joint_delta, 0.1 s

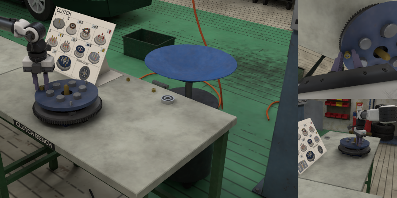R joints -91 95 101 139 -85 -79 -104, 530 122 107, 0 0 -100, 83 -56 0, 27. Torso joints 637. Base. Camera 63 -1258 820, 51 71 -48, 82 -57 1

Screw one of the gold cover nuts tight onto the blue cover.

R497485497500508487271482 T502 B500500500
